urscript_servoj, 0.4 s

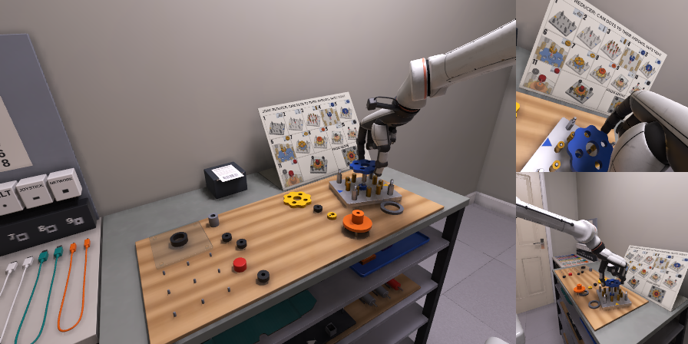R joints 36 3 107 -1 38 -17, 561 -316 914, 4 4 -100, 84 -55 1, 53, tips 21 16 177, 21 116 178, 9 64 89, -14 61 79, -31 59 72. Torso joints 332. Base. Camera 187 414 1257, 71 -56 -42, -65 -76 -8
servoj([0.6365, 0.0463, 1.8682, -0.0227, 0.6652, -0.3034])
rq_move(155)
set_thumb([0.021, 0.016, 0.177])
set_index([0.021, 0.116, 0.178])
set_middle([0.009, 0.064, 0.089])
set_ring([-0.014, 0.061, 0.079])
set_little([-0.031, 0.059, 0.072])
set_torso([0.332])
set_base([0.000, 0.000, 0.0000])

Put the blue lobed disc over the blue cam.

servoj([0.6332, 0.0687, 1.9119, 0.0075, 0.5882, -0.2978])
rq_move(184)
set_thumb([0.022, 0.036, 0.175])
set_index([0.023, 0.097, 0.176])
set_ring([-0.015, 0.062, 0.079])
set_little([-0.030, 0.059, 0.072])
